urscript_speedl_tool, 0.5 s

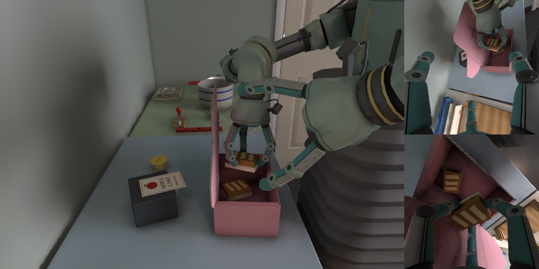R 91 354 578, -8 99 -15, 5 -14 -99, 55, tips 0 -35 147, 30 17 147, -31 19 147. L 106 187 377, -47 56 68, 87 14 48, 142, tips 0 82 147, 71 -41 147, -71 -41 147. Base. Camera 509, -2 44 90, 100 5 0

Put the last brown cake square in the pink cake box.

speedl(in_tool([-0.020, 0.048, 0.022, 0.01, 0.02, -0.03]), a=5) # right
rq_move(184) # right
set_thumb([0.000, 0.000, 0.000]) # right
set_index([0.000, 0.000, 0.000]) # right
set_middle([0.000, 0.000, 0.000]) # right
speedl(in_tool([0.000, 0.000, 0.000, 0.00, 0.00, 0.00]), a=5) # left
rq_move(0) # left
set_thumb([0.000, 0.000, 0.000]) # left
set_index([0.000, 0.000, 0.000]) # left
set_middle([0.000, 0.000, 0.000]) # left
set_base([0.000, 0.000, 0.000])
